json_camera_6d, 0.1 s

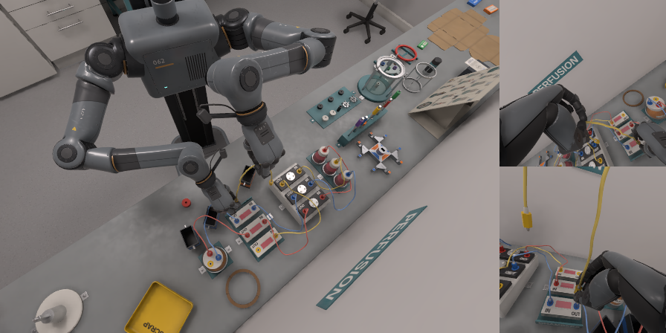R -53 120 823, 32 28 90, 38 84 -39, 8, tips 17 34 124, 25 59 125, 6 58 125, -13 40 67. L 22 -3 589, -5 39 92, -62 -73 28, 0, tips 17 -39 108, 24 -51 109, 6 -45 65, -13 -42 58. Base. Camera 1780, 6 -40 -92
{"right": {"position": [-0.053, 0.120, 0.823], "rotation": [0.867, -0.469, -0.168, 0.378, 0.839, -0.391], "gripper": 0.008, "thumb": [0.017, 0.034, 0.124], "index": [0.025, 0.059, 0.125], "middle": [0.006, 0.058, 0.125], "ring": [-0.013, 0.040, 0.067]}, "left": {"position": [0.022, -0.003, 0.589], "rotation": [-0.783, 0.555, -0.280, -0.619, -0.733, 0.281], "gripper": 0.000, "thumb": [0.017, -0.039, 0.108], "index": [0.024, -0.051, 0.109], "middle": [0.006, -0.045, 0.065], "ring": [-0.013, -0.042, 0.058]}, "base": [0.000, 0.000, 0.000]}

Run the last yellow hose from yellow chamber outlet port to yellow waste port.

{"right": {"position": [-0.053, 0.120, 0.823], "rotation": [0.867, -0.469, -0.168, 0.378, 0.839, -0.391], "gripper": 0.004, "thumb": [0.017, 0.035, 0.124], "index": [0.025, 0.059, 0.125], "middle": [0.006, 0.053, 0.125], "ring": [-0.013, 0.040, 0.067]}, "left": {"position": [0.022, -0.003, 0.589], "rotation": [-0.783, 0.555, -0.280, -0.619, -0.733, 0.281], "gripper": 0.000, "thumb": [0.018, -0.043, 0.106], "index": [0.024, -0.046, 0.106], "middle": [0.006, -0.045, 0.065], "ring": [-0.013, -0.042, 0.058]}, "base": [0.000, 0.000, 0.000]}
